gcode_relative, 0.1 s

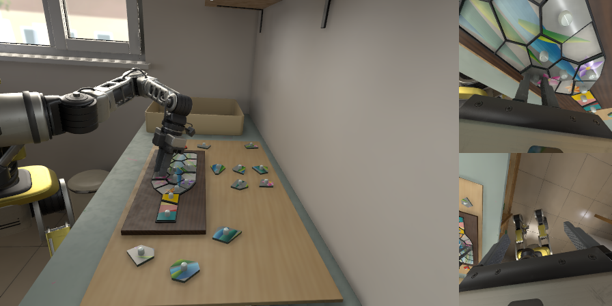R 320 -118 331, 0 0 -100, 0 -100 0, 110. L 149 405 46, 2 -33 -95, 100 7 0, 22. Base. Camera 848 118 431, -72 57 -39, 60 80 7

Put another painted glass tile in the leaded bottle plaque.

T2 G91 G1 X0.0 Y0.0 Z6.1
